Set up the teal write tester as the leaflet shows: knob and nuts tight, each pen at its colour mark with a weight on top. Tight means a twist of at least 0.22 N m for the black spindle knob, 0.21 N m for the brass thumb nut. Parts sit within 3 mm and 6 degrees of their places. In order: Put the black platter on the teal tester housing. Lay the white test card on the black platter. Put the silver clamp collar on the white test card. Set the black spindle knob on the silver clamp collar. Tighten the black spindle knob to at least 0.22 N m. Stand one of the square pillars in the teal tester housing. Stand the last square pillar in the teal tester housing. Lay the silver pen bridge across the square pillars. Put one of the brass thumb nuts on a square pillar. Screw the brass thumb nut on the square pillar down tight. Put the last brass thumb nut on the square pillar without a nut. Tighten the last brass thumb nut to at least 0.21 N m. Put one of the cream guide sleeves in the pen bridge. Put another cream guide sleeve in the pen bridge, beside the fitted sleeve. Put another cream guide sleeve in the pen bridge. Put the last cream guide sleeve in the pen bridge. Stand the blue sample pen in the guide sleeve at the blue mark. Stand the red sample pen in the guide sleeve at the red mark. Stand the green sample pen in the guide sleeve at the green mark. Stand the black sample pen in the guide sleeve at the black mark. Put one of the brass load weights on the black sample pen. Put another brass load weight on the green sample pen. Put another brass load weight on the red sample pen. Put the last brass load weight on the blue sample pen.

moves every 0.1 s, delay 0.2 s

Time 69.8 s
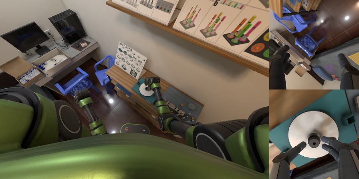C564 R535720366502600497551496414041t500470645i512527646m488528646e553652267 L391692318465582545487544411126t500575645i512426647m488426647e455653235

R499495502500435501500
R499498503500430501500
R499499503500428501500
R499499503500427501500
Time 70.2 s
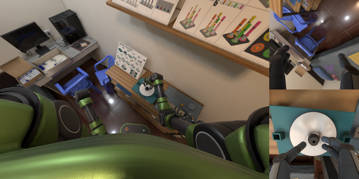C564 R535718366504600499594495467041t500470645i512527646m488528646e554649276 L391692318465582545487544411126t500575645i512426647m488426647e455653235

R499498502499427501500
R499498502499427501500
R500498501499428500500
R500499500499428500500
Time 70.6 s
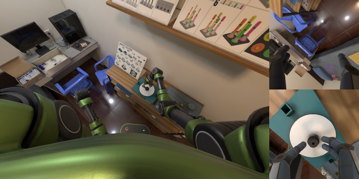C564 R535718368503600503587496548041t500470645i512527646m488528646e553642290 L390692318465582545487544411126t500575645i512426647m488426647e455653235

R500499500499428499500
R500498499499427499500
R501498498499427499500
R502498498499427499500
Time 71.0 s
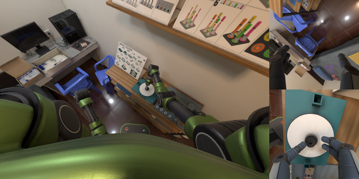C564 R535718368500600505523495597041t500470645i512527646m488528646e548634301 L391692318465582545487544411126t500575645i512426647m488426647e455653234

R502499497499428499500
R502499497500428499500
R502499496500428499500
R502499496500427498500
